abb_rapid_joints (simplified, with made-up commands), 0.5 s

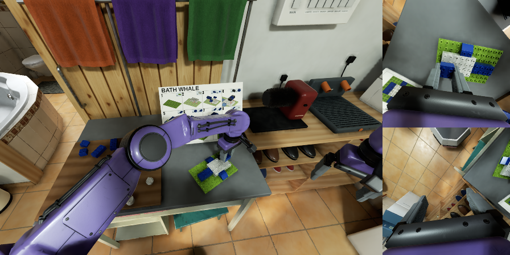R joints 151 96 52 128 43 144 -171, 350 -376 237, 0 0 -100, 50 86 0, 94. L joints 103 -21 48 44 -21 -83 115, 542 -120 70, 0 0 -100, -63 78 0, 30. Torso joints 759. Base. Camera 132 6 639, 71 5 -70, 7 -100 0
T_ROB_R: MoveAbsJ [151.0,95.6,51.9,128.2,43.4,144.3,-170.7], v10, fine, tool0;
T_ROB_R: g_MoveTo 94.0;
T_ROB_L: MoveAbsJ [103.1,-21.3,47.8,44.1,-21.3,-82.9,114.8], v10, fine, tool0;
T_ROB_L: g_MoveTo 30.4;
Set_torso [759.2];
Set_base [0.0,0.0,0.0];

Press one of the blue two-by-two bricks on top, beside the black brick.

T_ROB_L: MoveAbsJ [100.5,-22.1,46.3,42.4,-22.2,-81.3,113.7], v40, fine, tool0;
T_ROB_L: g_MoveTo 0.4;
